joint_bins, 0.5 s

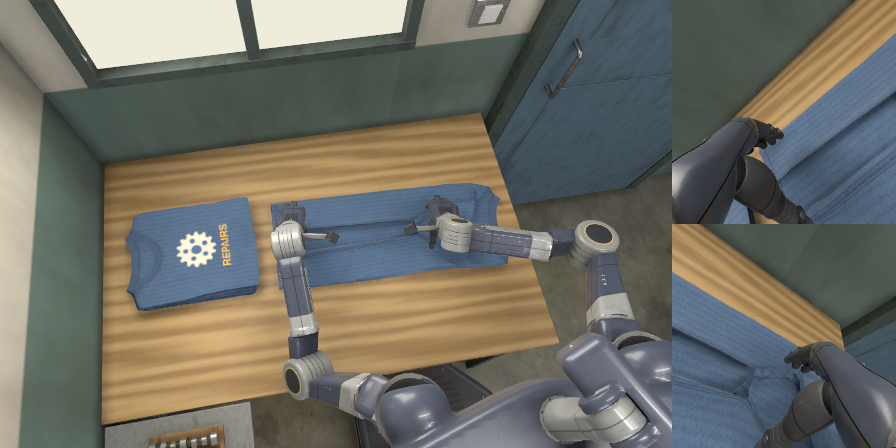R joints 14 72 -91 84 35 -83 86, 550 -16 67, 0 0 -100, 98 -21 0, 96, tips 15 -12 123, 21 105 124, 4 107 125, -13 107 121, -28 104 102. L joints 50 46 -45 79 40 -76 -9, 587 348 83, 0 0 -100, -99 13 0, 96, tips 15 13 123, 21 -106 124, 4 -106 125, -13 -107 122, -27 -101 104. Torso joints 519. Base. Camera 83 357 1314, 38 -8 -92, -18 -98 2

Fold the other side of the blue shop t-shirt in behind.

141 127 124 142 129 149 100 255 128 128 128 128 128 128 128 128 128 128 128 128 128 128 128 125 116 125 132 104 136 153 255 128 128 128 128 128 128 128 128 128 128 128 128 128 128 128 128 128 128 128
